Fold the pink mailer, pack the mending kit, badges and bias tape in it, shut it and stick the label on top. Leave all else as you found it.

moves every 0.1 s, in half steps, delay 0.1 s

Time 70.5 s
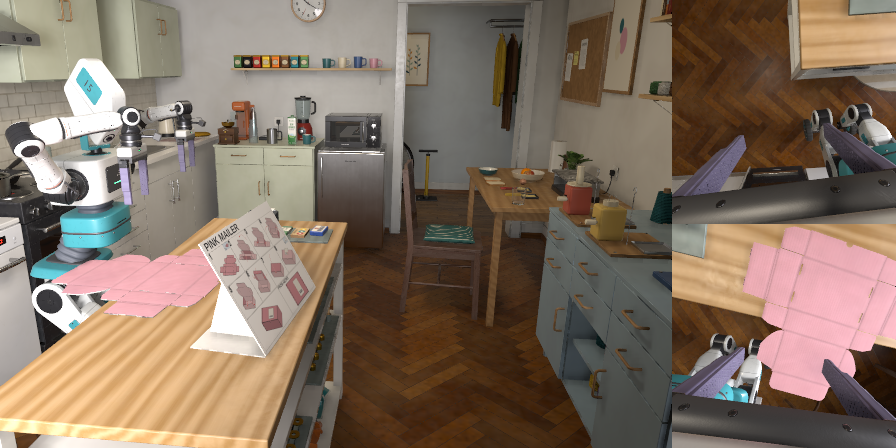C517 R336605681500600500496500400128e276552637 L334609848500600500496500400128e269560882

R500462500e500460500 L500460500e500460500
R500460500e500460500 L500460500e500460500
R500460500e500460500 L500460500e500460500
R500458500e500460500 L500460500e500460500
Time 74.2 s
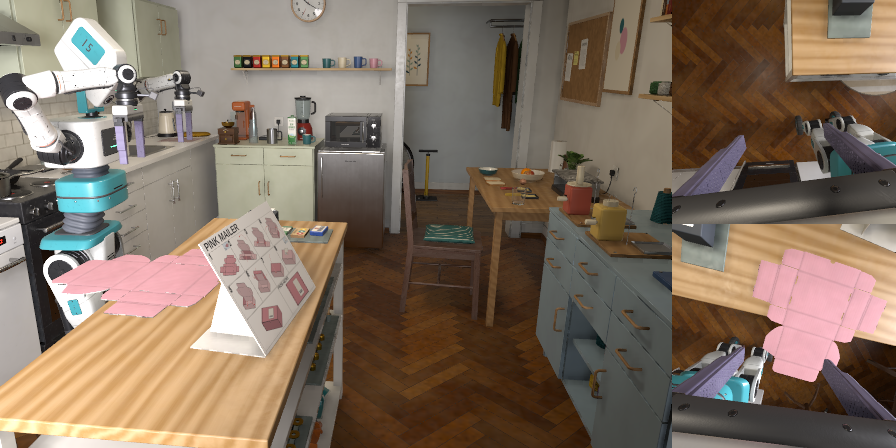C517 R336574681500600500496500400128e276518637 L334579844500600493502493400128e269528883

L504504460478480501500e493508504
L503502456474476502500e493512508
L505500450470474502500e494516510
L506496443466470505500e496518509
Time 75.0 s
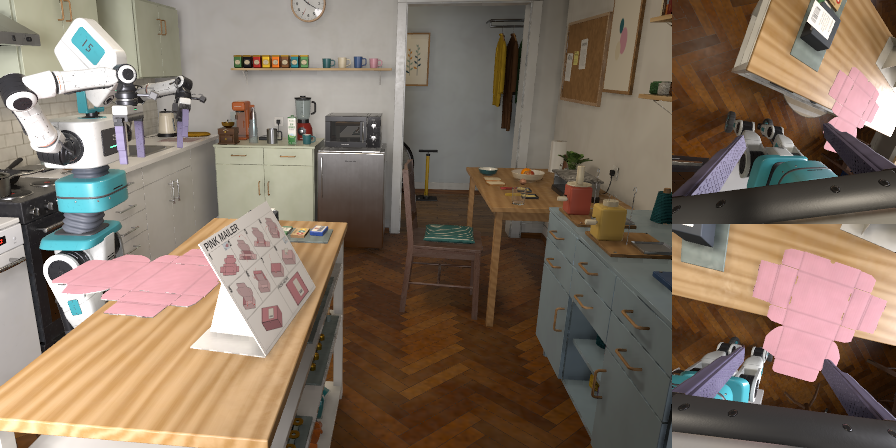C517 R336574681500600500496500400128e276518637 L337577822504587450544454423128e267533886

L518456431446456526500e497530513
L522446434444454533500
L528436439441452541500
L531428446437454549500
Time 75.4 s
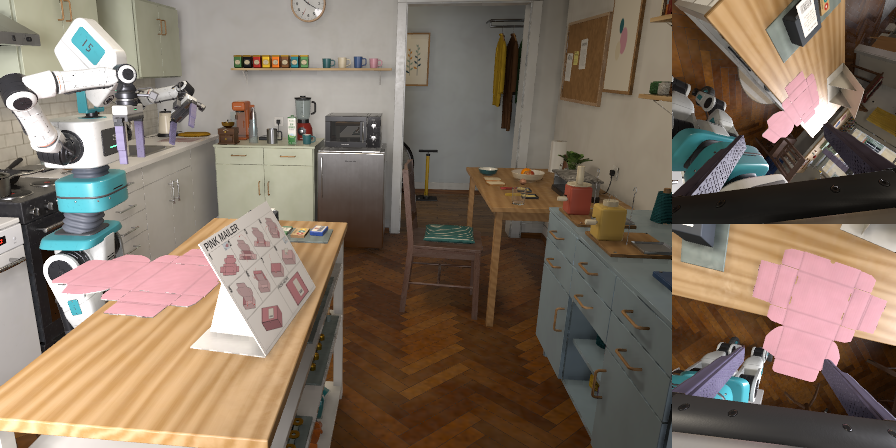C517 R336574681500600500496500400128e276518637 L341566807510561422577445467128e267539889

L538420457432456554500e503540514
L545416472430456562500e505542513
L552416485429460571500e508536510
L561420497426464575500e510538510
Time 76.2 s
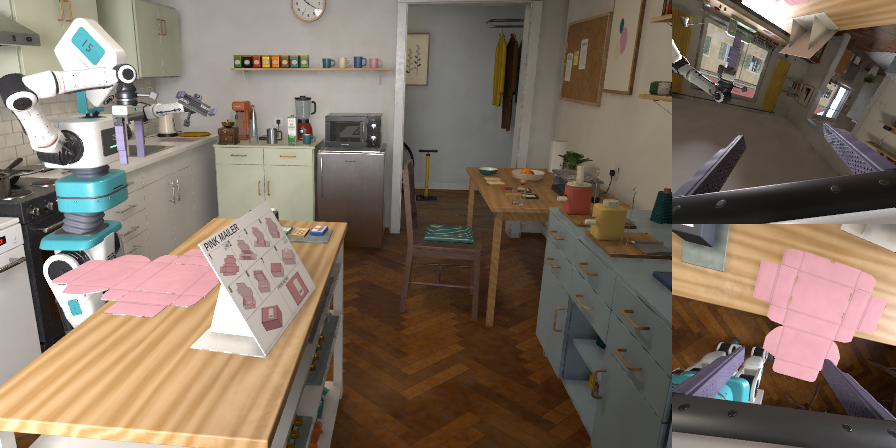C517 R336574681500600500496500400128e276518637 L366534802541486410576560525128e270554893

L593496549413486601500e517534504
L600520556408488604500e523534503
L609540570405484607500e523530503
L611560586406478606500e523526501
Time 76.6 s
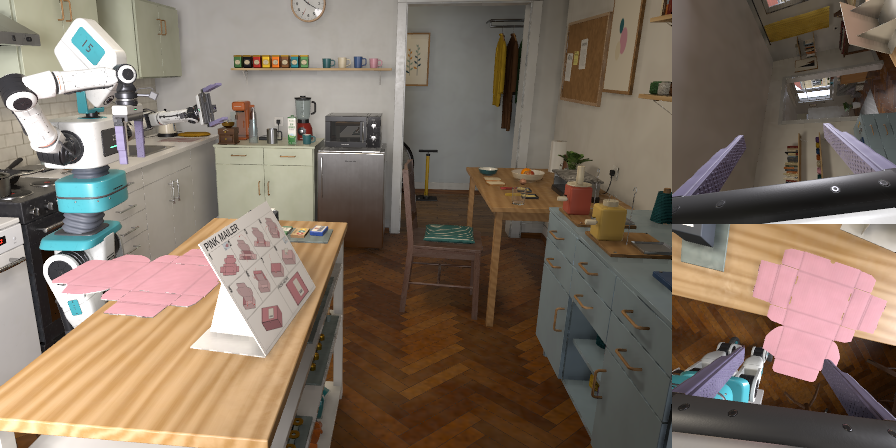C517 R336574681500600500496500400128e276518637 L390536816572475435498593462128e275563894

L602572601413472599500
L585580608423466590500
L564586605428466585500
L538590590430468583500
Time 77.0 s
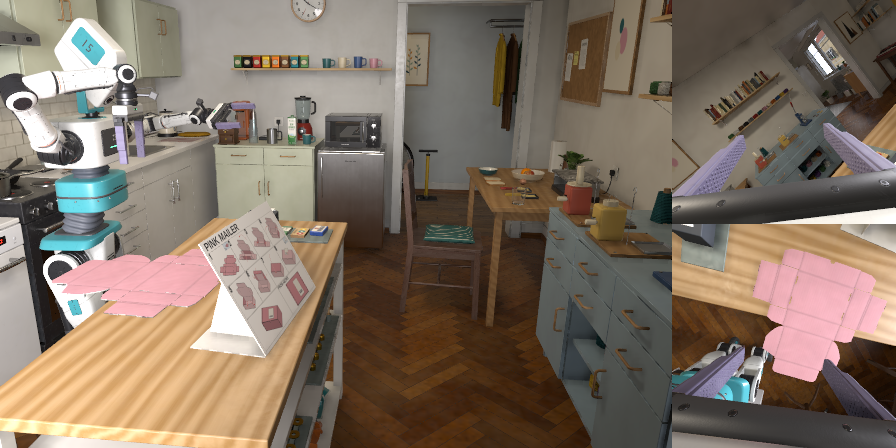C517 R336574681500600500496500400128e276518637 L409554838593504462464535414128e279567894

L511596567432472582500
L489598541435478580500
L475594516439482577500
L475584497446488573500e541522493
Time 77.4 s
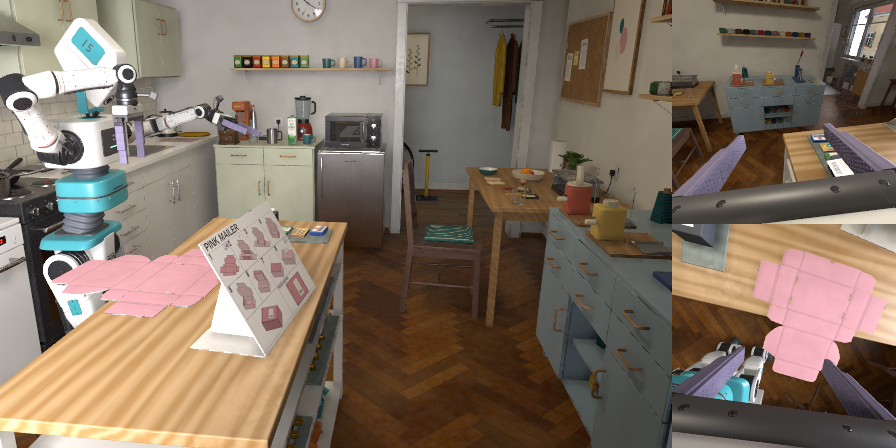C517 R336574681500600500496500400128e276518637 L409573848587538467476475406128e282569894

L494572481460494562500e568534483
L519560465477500546500e590538472
L533550456491506535500e595530465
L536538447500508529500e597518456
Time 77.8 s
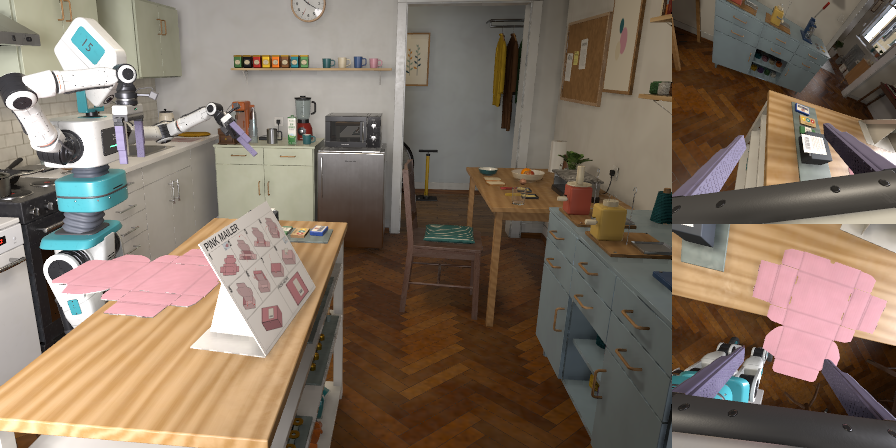C517 R336574681500600500496500400128e276518637 L409588842566561456496445417128e295576890

L530530440504508528500e594506451
L523524438506510527500e589496446
L517516437510510527500e582484443
L510508434513510524500
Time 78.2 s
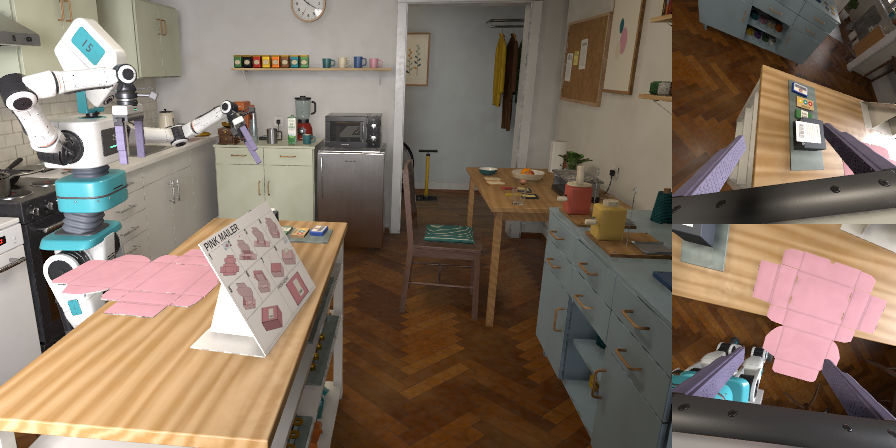C517 R336574681500600500496500400128e276518637 L415594829548575454502447415128e316578879

L505502438515510521500
L499496441517508521500
L498494443518508519500
L498492445520508516500
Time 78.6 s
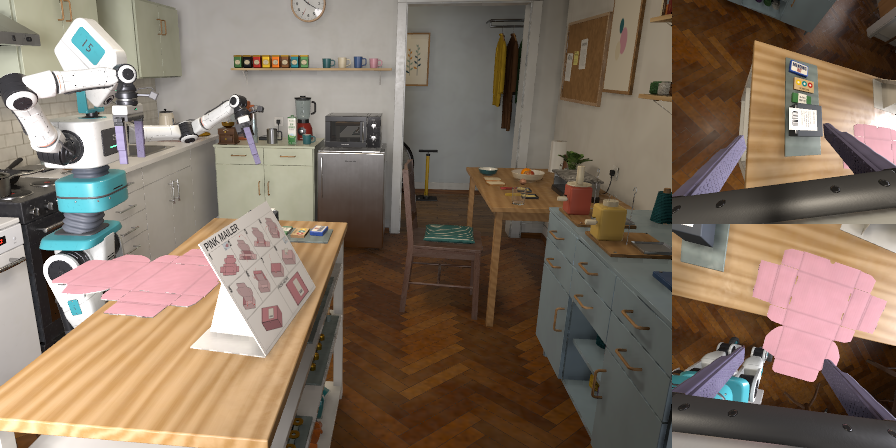C517 R336574681500600500496500400128e276518637 L416594814529588462504460409128e334570862

L497490447521508514500
L498490451523508509500e528458443
L499490457522508506500e521460448
L498488464519508504500e518464451
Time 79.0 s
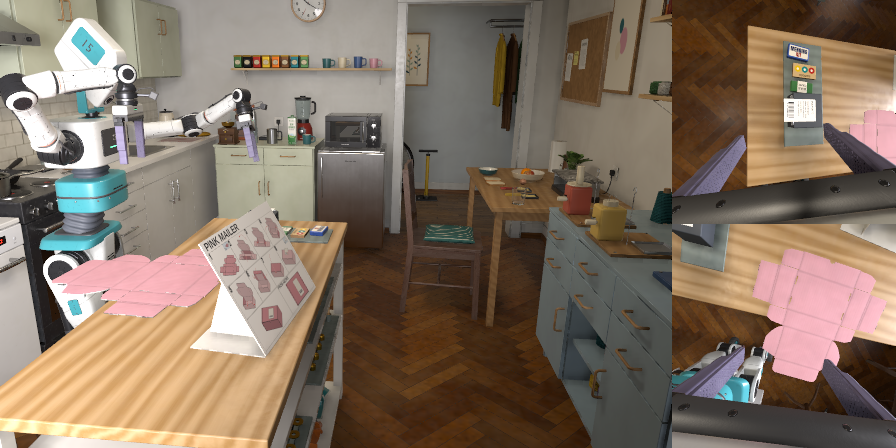C517 R336574681500600500496500400128e276518637 L416592803519595476501476403128e342561848

L499488467519506502500e515468454
L500486471519504502500e509470455
L499486476516504501500e510472459
L498486482515502501500e503476467
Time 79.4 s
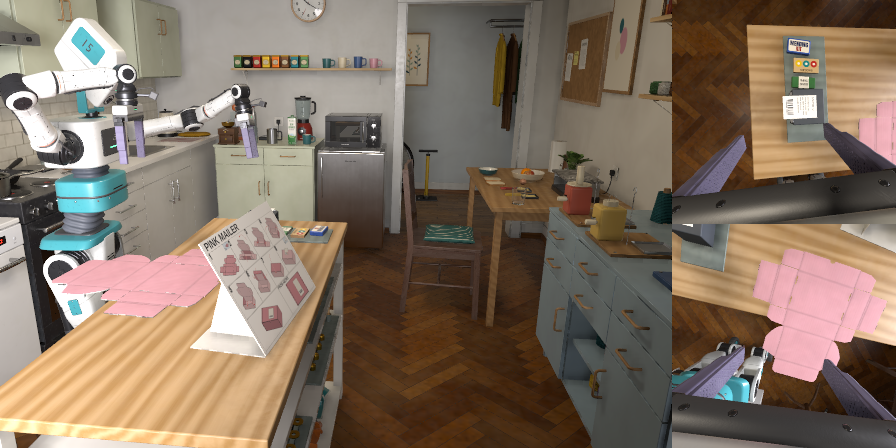C517 R336574681500600500496500400128e276518637 L415589796517598489497490401128e344554838

L499488486512502499500
L499488488510502500500
L498490492508500500500
L499494494506500499500
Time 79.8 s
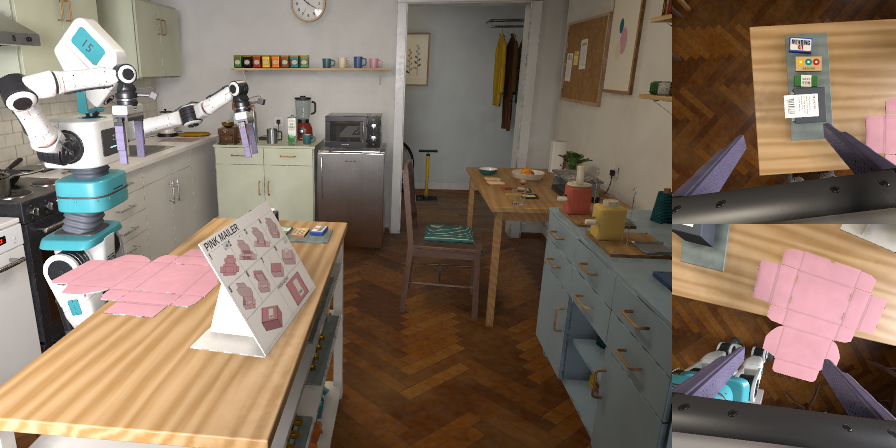C517 R336574681500600500496500400128e276518637 L415586794517599497496498400128e345550832

L499496496504500499500
hold
hold
hold
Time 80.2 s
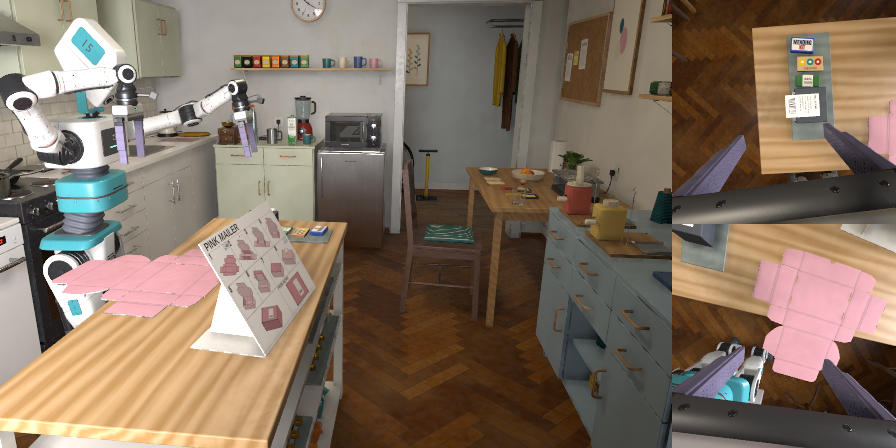C517 R336574681500600500496500400128e276518637 L415586793517599499496500400128e345549831

hold
R499500504504502501500
R498502511508504500500
R497504515513508501500
R497502523519512502500e490506494
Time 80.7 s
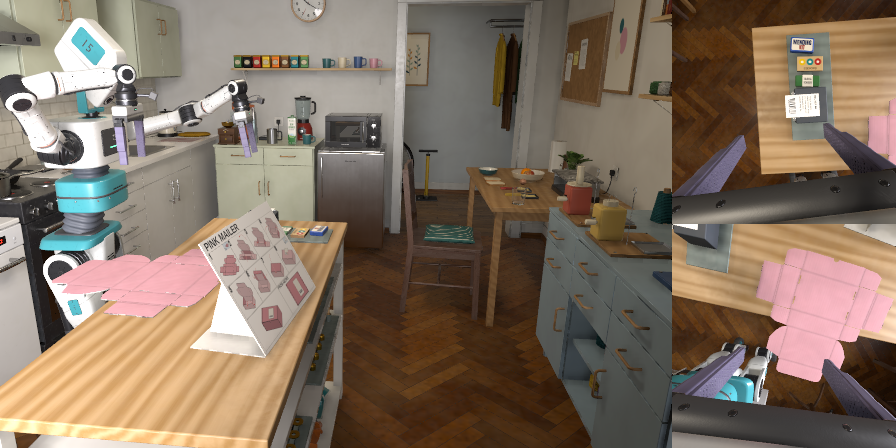C517 R336574683500600504493504400128e276519636 L415586793517599499496500400128e345549831

R496500529523514503500e488506492
R496498536529516504500e489514488
R495494542536520506500e486520485
R498488547541524510500e486522483
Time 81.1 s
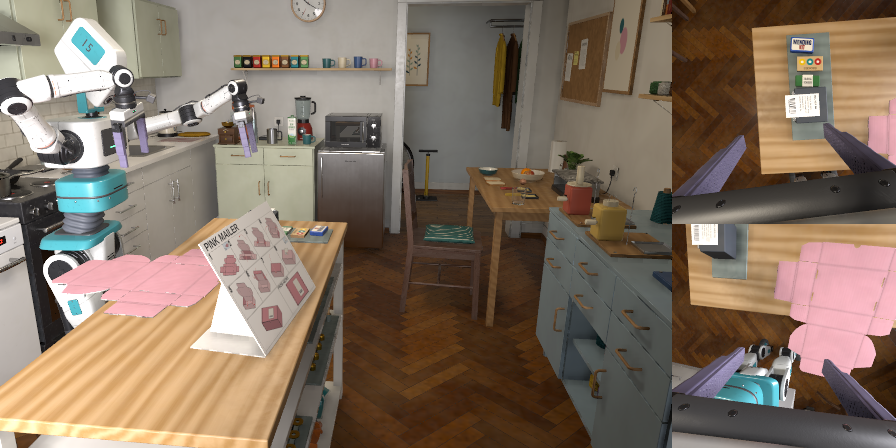C517 R335574690498597524481524405128e274521634 L415586793517599499496500400128e345549831

R501480553543528511500e486524483
R504468556548530512500e484528481
R506456558554532515500e483532479
R512444555559534518500e483536477
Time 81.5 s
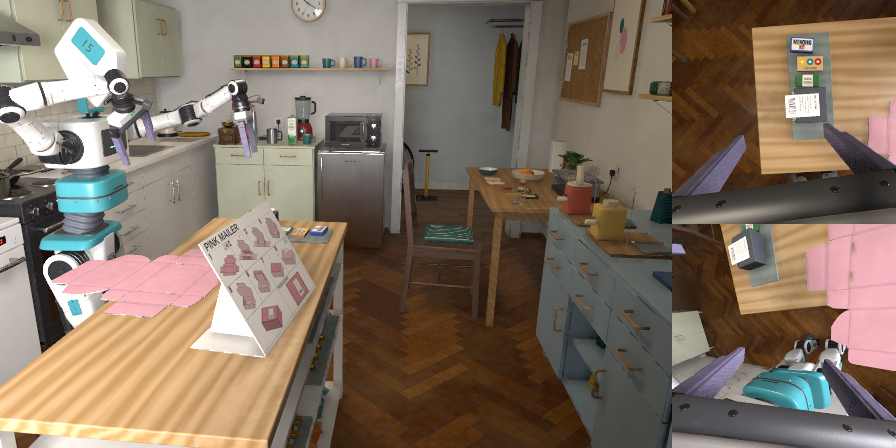C517 R336567703500579561455555429128e269528629 L415586793517599499496500400128e345549831

R518432547564534523500e483538479
R525418540567534526500e485542479
R532406526570534530500e487548478
R539398510573534535500e488548480
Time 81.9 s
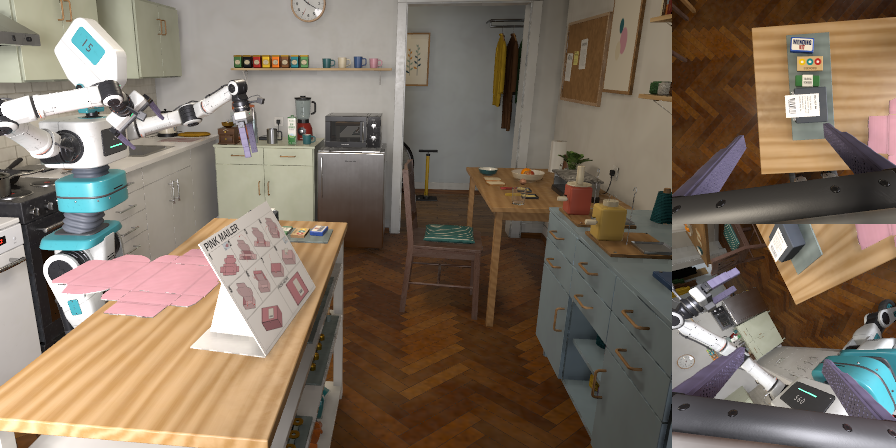C517 R340552712507546589433568471128e267535626 L415586793517599499496500400128e345549831

R547394492576532541500e490550482
R557396471580530546500e494554483
R567404451583526552500e496560482
R573416431584522557500e501560485
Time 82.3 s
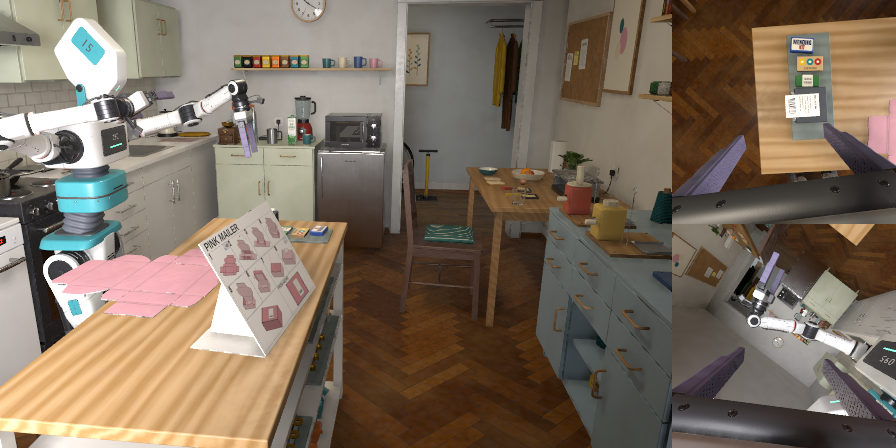C517 R353526706527487596411535529128e264548621 L415586793517599499496500400128e345549831

R582434417587518561500e501560487
R592460406588514567500
R598492403587506571500
R602524406588500573500
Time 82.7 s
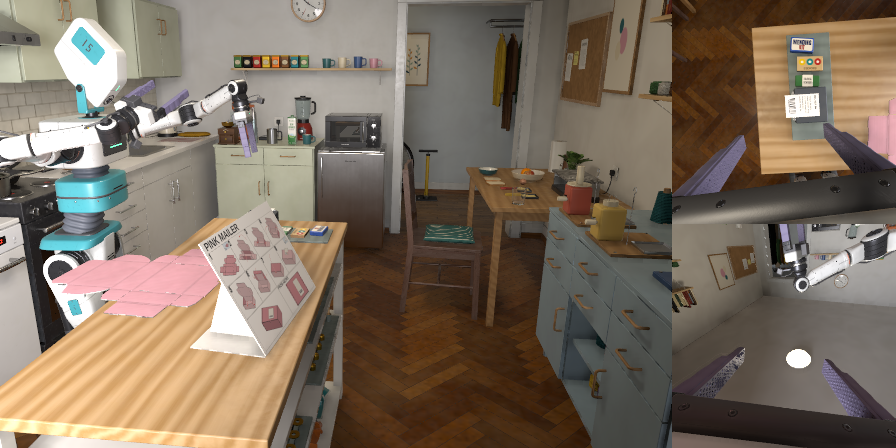C517 R370517689549454574413472540128e265558619 L415586793517599499496500400128e345549831

R605556420588494577500e526564496
R604588443588488583500e527560500
R599614474588480585500e534560505
R590638511589472589500e543558509
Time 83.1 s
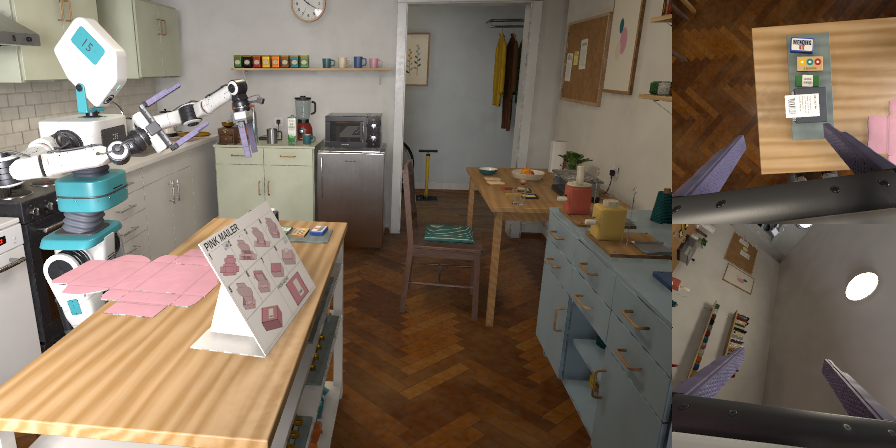C517 R393532673576453545450414494128e270571619 L415586793517599499496500400128e345549831

R578656557589462597500e550556514
R558656606586452604500e566554520
R534632638577448600500
R517600642558454590500
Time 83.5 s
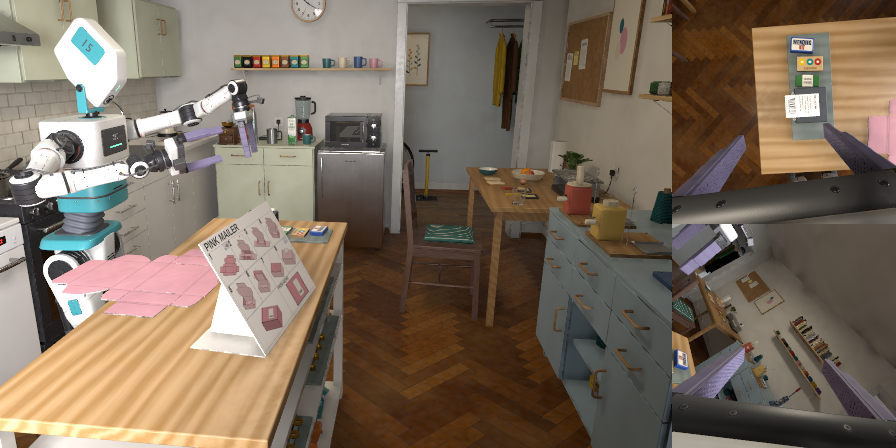C517 R409567695583489554537439430128e286587624 L415586793517599499496500400128e345549831

R509572627540462581500
R512552604526472574500
R519544580513482567500e585498545
R527542558501492561500e582492548
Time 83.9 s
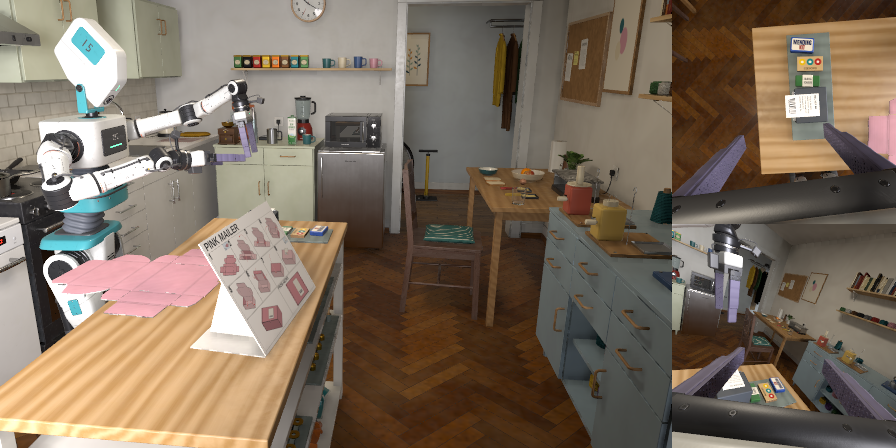C517 R411580717569515571573485433128e300589630 L415586793517598499496500400128e345549831

R531544538492500559500e576482549
R531546522488508556500e572470550
R528544508483514555500e566462551
R522540499480516551500e560454550
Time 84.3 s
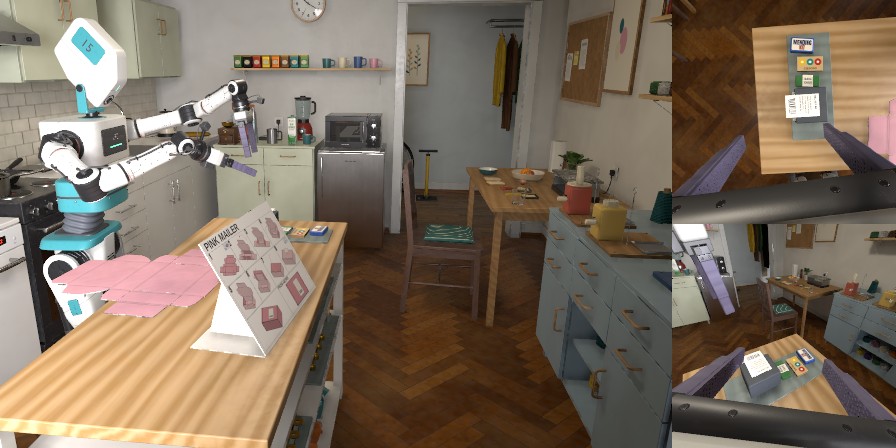C517 R418591725554551567570517430128e321583644 L415586793517599499496500400128e345549831

R517532492478520548500e555452554
R511524485477524544500e549454555
R502514479476526540500e542452552
R496506474475526536500
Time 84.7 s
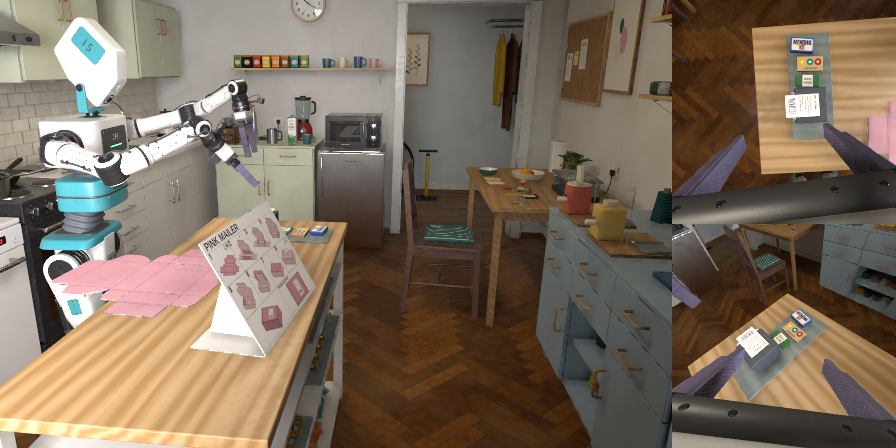C517 R421596722542577548549525417128e332573656 L415586793517599499496500400128e345549831

R492498473476528532500
R488490472475528528500
R484484473477528525500 L500500500
R482480473480526521500
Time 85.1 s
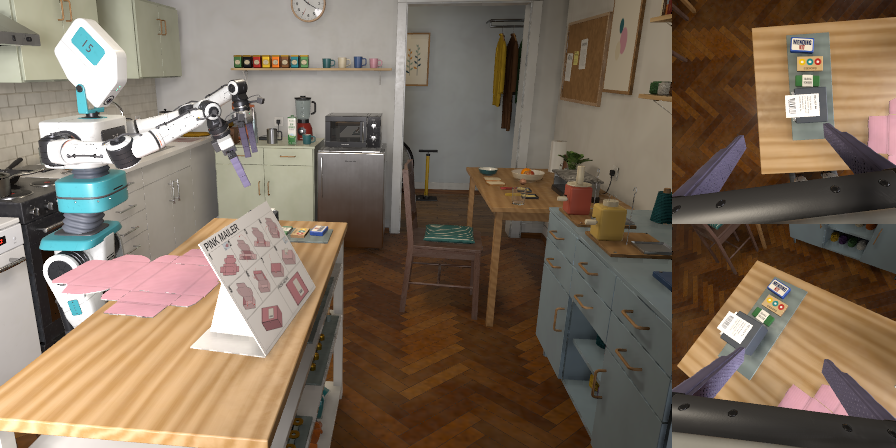C517 R419595716531591527528519406128e336565663 L415586793517599499496500400128e345549831

R482478473481524518500
R481476478483524516500
R482478481484522512500
R484480483486518509500
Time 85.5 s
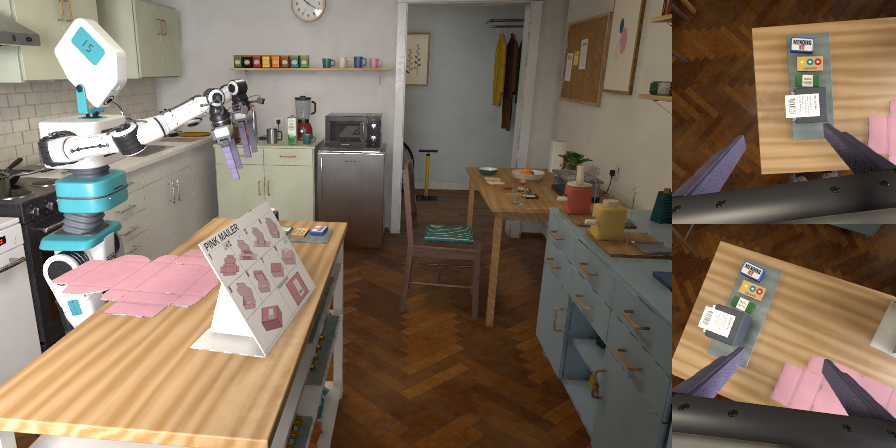C517 R414590711522597509507508401128e339556671 L415586793517599499496500400128e345549831

R487482486490514508500
R490486490493510506500
R492490493495506503500
hold
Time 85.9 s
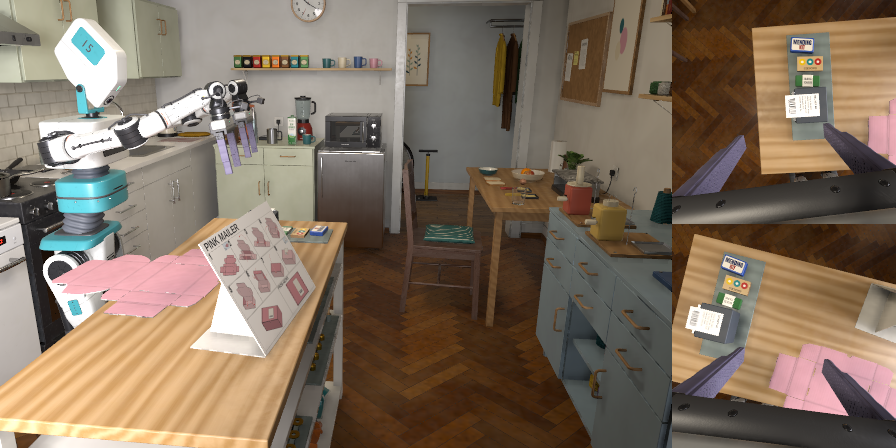C517 R411586708517598500496500400128e339551676 L415586793517599499496500400128e345549831

hold
hold
R500500500 B500500501
B500500505
B500500512
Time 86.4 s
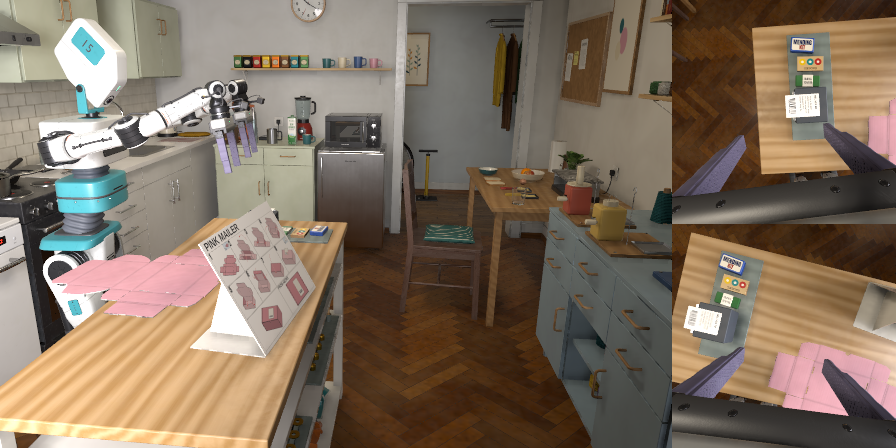C517 R412586708517598500497500400128e339550676 L415586794517599499496500400128e345549831

B500500520
R500500502 L500500502 B500500528
B500500535
R500500502 L500500502 B500500541
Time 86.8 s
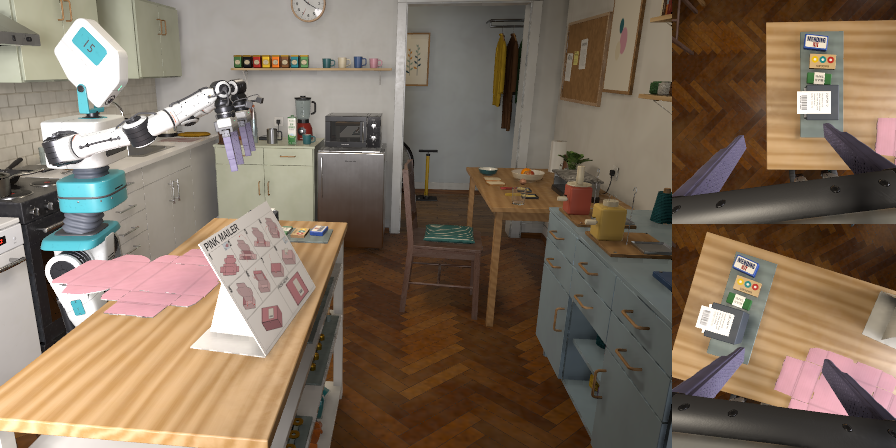C517 R415586719517598501504500400128e344550681 L412586805517599500503500400128e341549836

L498500502 B500500546
R500500502 L498500502 B500500552
B500500558
L500500502 B500500564
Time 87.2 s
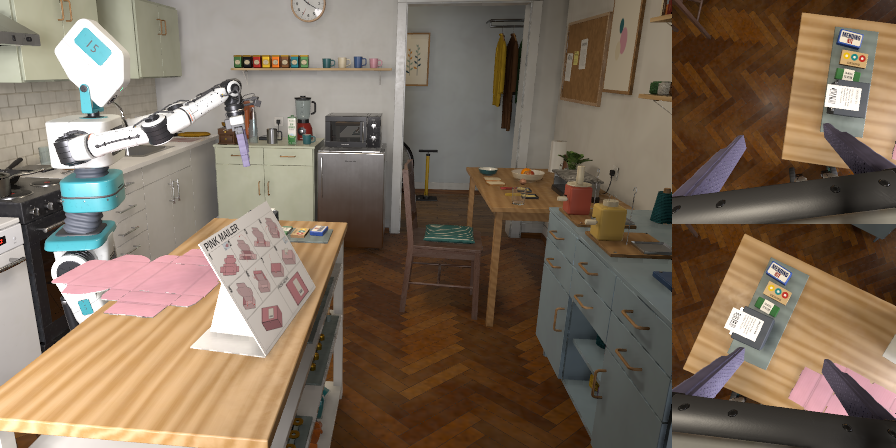C517 R418586744517599503519500402128e354550695 L403586828517598503518500402128e328550848

R500498502 B500500568
B500500571
B500500574
R500500500 B500500578
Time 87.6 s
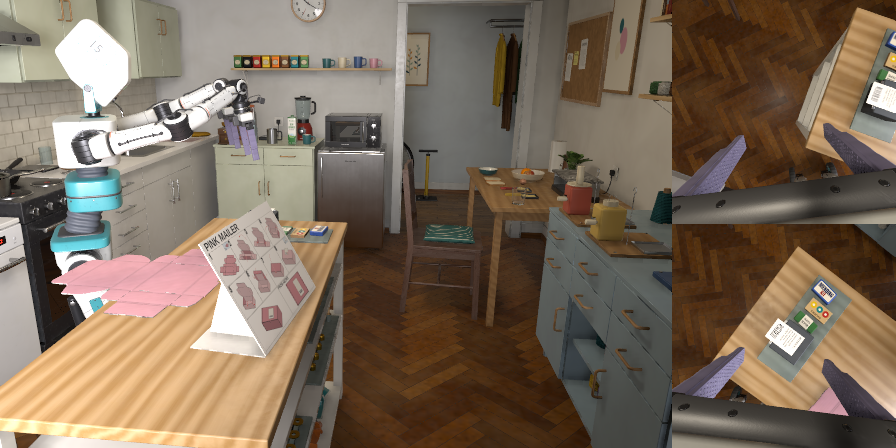C517 R417586784515599507542500409128e366550723 L381586862516598507542500409128e302550864

B500500580
L497500501 B500500581
B500500581
R500500500 B500500581
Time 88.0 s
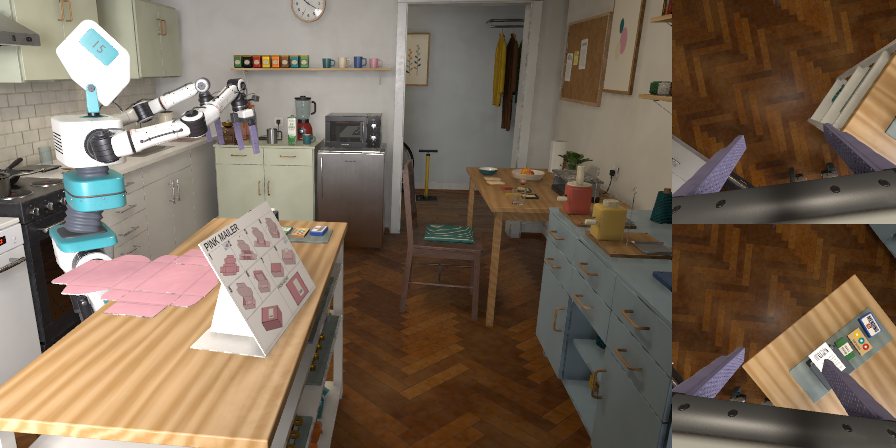C517 R407586819514599510561500421128e371550745 L355586887514598510561500420128e281550870

B500500581
B500500580
B500500578
B500500575
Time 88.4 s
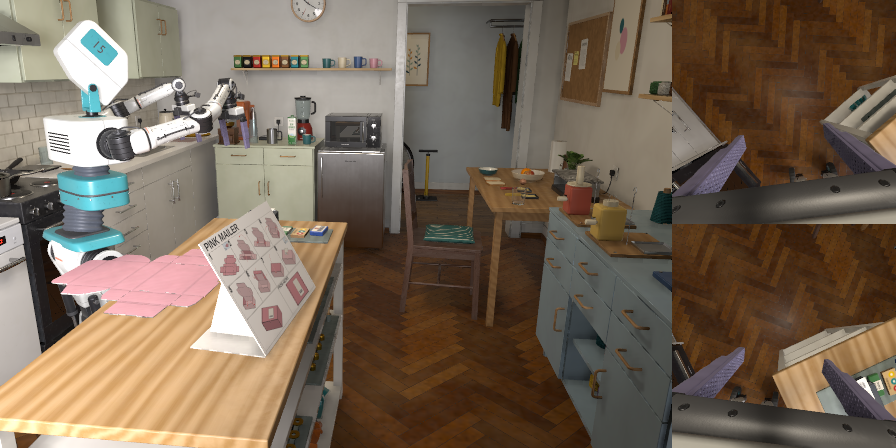C517 R387586854511599513579500438128e370550774 L320586907511598513578499438128e251550873

B500500572
B500500568
B500500564
L502500499 B500500559
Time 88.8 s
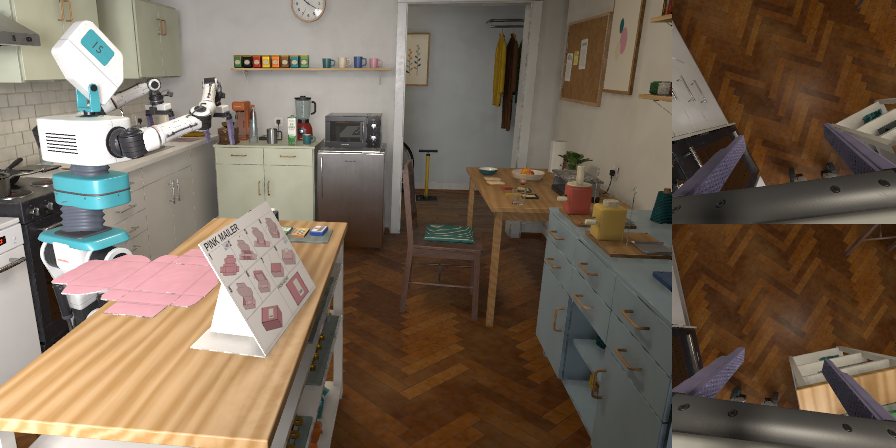C517 R359586883507599516591500459128e361550804 L281586918508598515591499459128e220550867

R502500499 B500500554
B500500548
R502500499 B500500541
L503500501 B500500535
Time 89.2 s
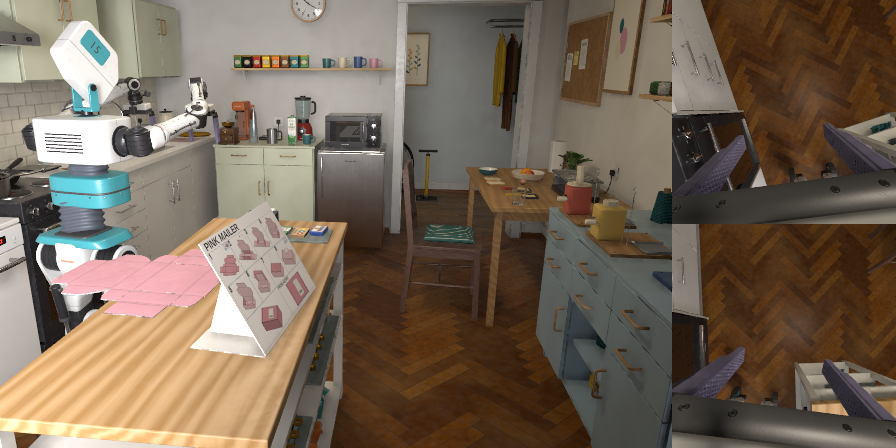C517 R341586896505599516596500472128e355550816 L259586920505598516596499472128e207550862

R502500499 B500500528
B500500521
R502500499 B500500514
R502500499 L504500498 B500500507
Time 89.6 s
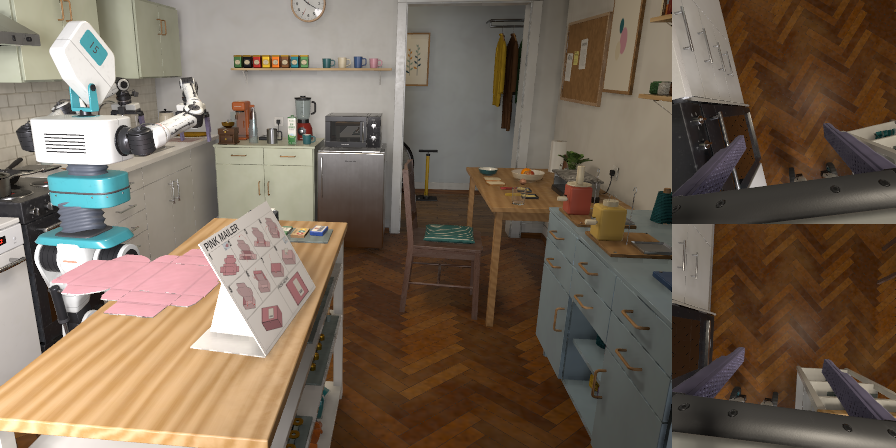C517 R330586902504598517598500480128e350550825 L246586920504599517598499479128e198550857

R502500499
hold
hold
L498500501
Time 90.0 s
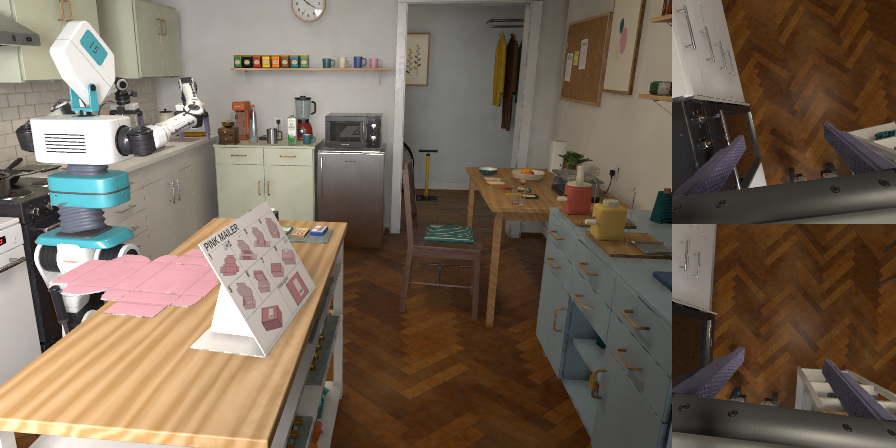C517 R330586902503598517598500480128e349550826 L246586919504599517598500480128e197550857

hold
hold
hold
B503500500
B510500500
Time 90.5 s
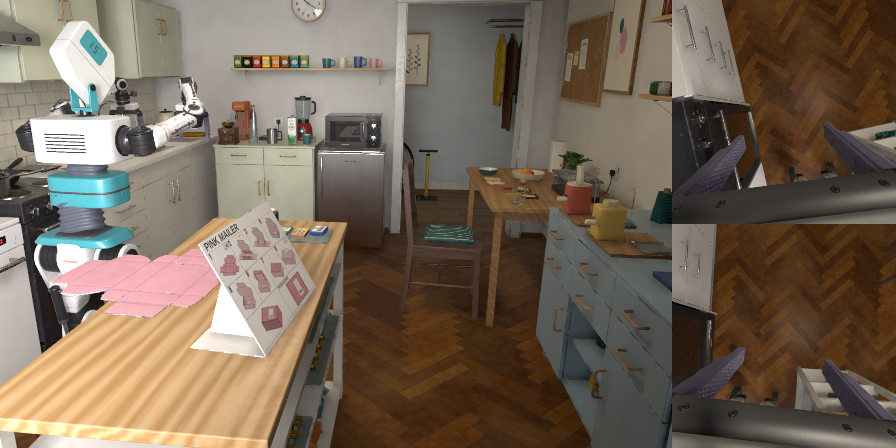C517 R330586903503598517598500480128e349550826 L246586920504598517598500480128e197550857

B520500500
B530500500
B539500500
B546500500
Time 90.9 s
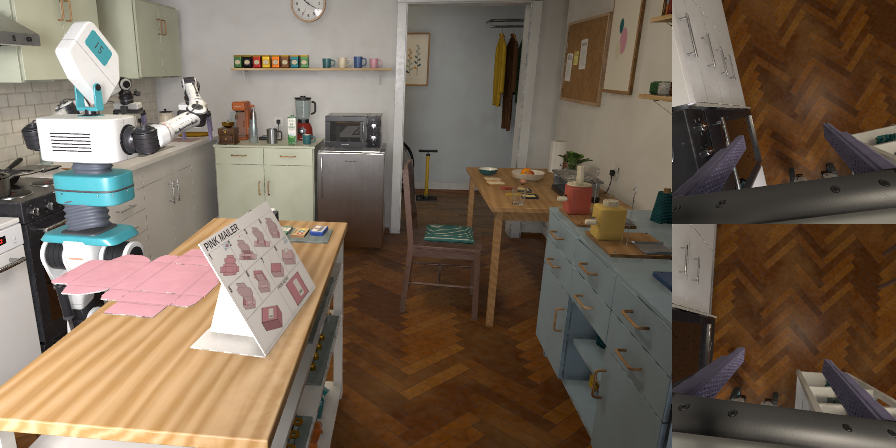C517 R332586915503598517598500480128e352550838 L248586932504598517598500480128e200550869

B552500500
B558500500
B562500500
B565500500
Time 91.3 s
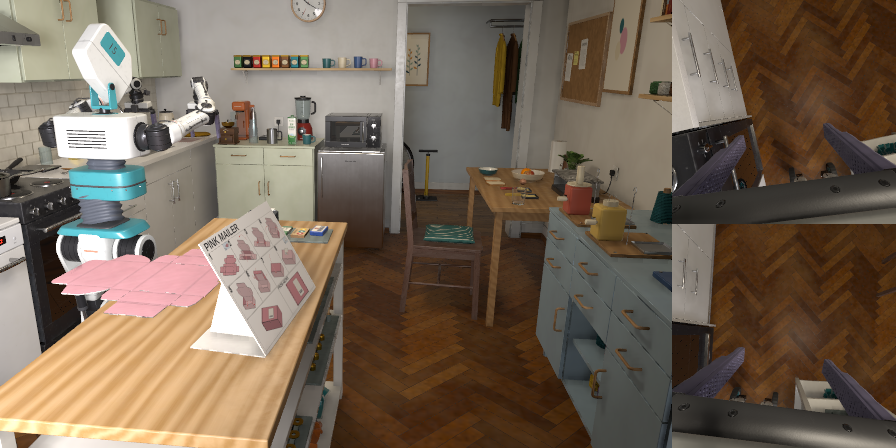C517 R337586940503598517598500480128e357550863 L253586957504598517598500480128e205550894

B566500500
B567500501
B566500501
B563500500
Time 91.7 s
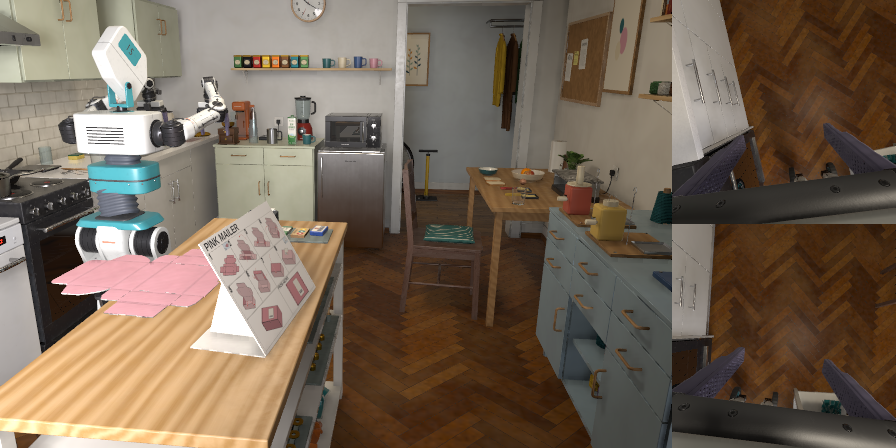C517 R342586965503598517598500481128e361550885 L258586982504599517598500480128e209550916

B559500500
B554500500
B548500500
B541500500
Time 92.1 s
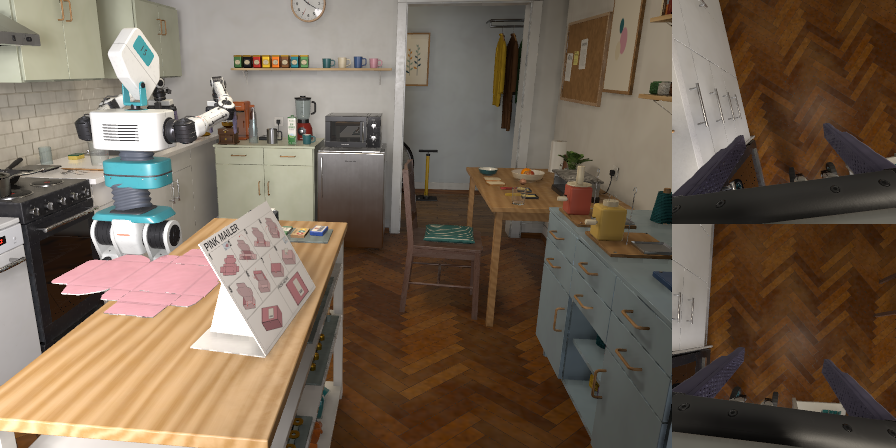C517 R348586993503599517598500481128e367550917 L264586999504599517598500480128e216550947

B533500500
B524500500
B515500500
hold
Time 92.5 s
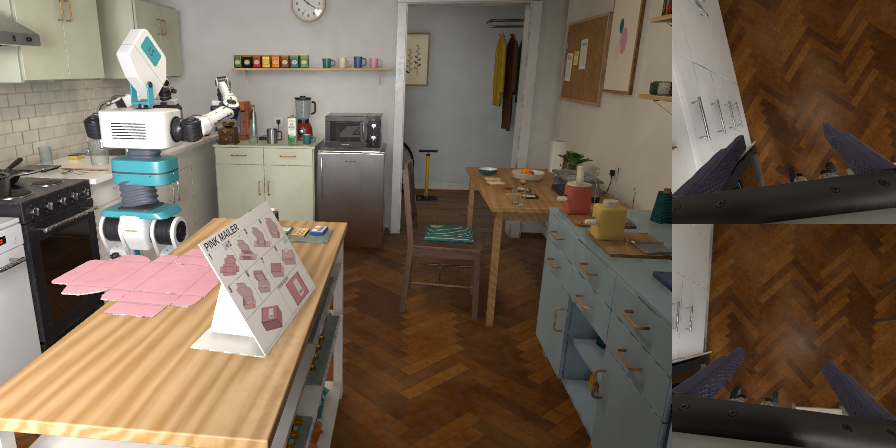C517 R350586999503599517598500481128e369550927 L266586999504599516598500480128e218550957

B503500496
B506500490
B512500483
B517500476
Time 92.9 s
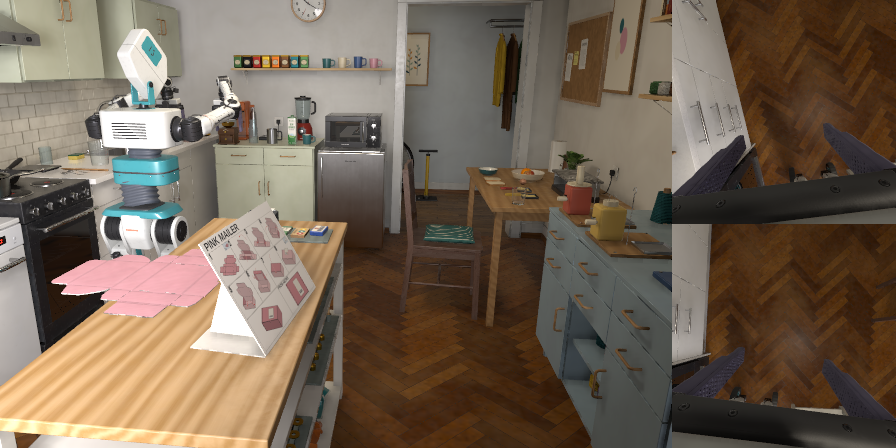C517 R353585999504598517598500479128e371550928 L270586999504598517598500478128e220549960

R503502501 L503502503 B522499469
B527499463
B531499457
R503502501 B534499451
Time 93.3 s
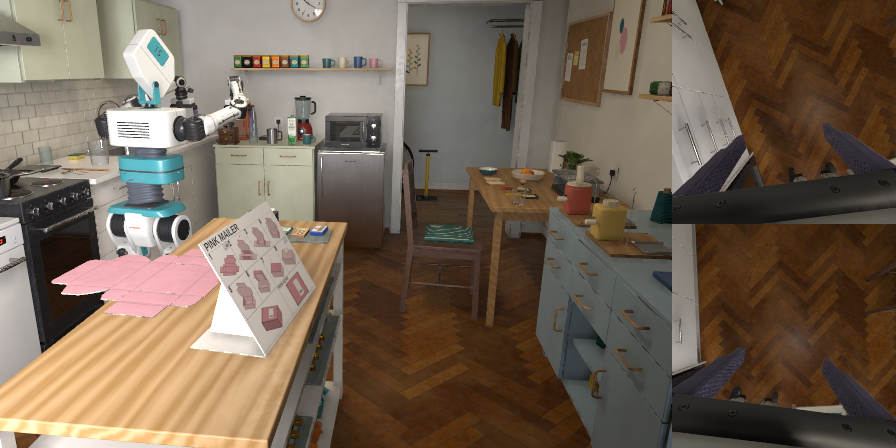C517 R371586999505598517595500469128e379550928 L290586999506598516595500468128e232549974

B538498446
L502500499 B541498441
R503502501 B544497436
L503502500 B547497431
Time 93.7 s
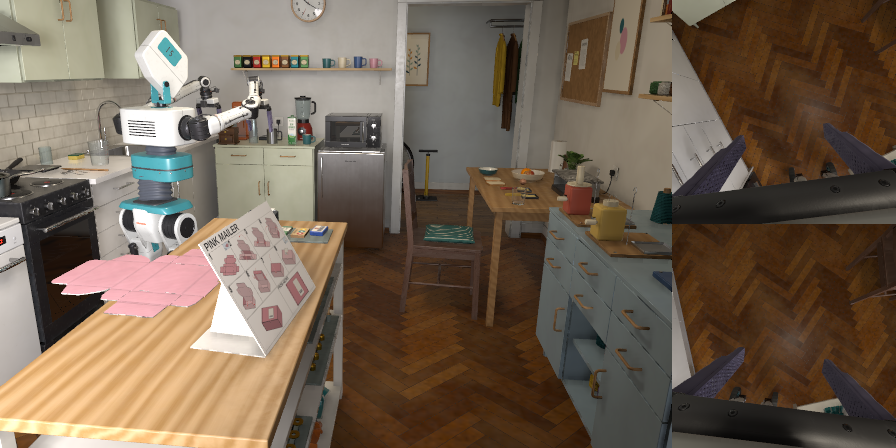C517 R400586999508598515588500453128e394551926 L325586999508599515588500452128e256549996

B550497428
B552496425
R501500499 B554496423
B556496420
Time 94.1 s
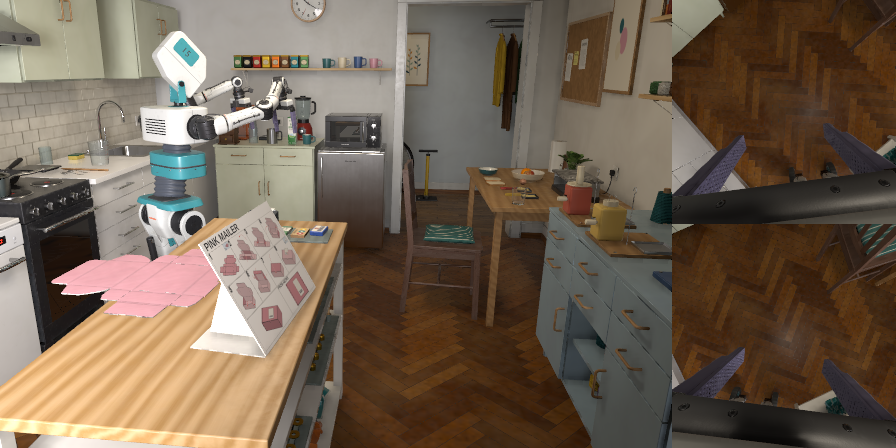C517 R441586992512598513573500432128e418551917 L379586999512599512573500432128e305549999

L501498498 B556496419
B557496418
B557496418
B557495418
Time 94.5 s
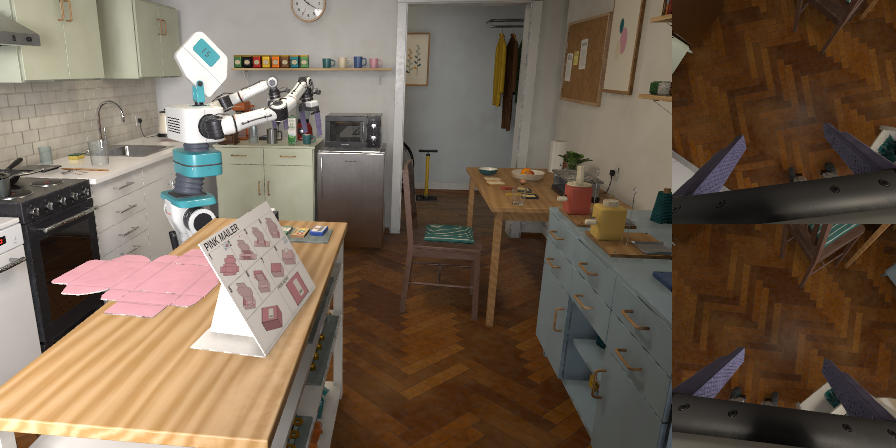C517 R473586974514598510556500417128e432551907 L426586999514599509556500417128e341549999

B556495419
L501500498 B554496421
B553496423
B551497426
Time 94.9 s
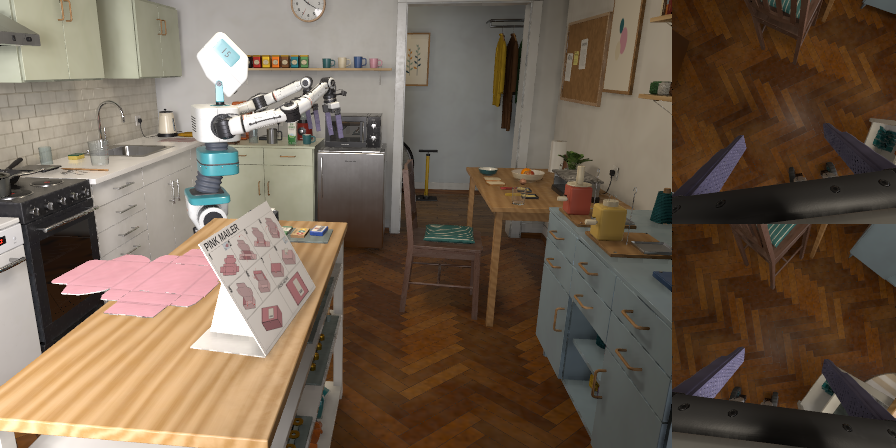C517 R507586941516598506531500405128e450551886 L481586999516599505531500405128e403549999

B549497429
B547497432
B544497437
R500500500 B540498442
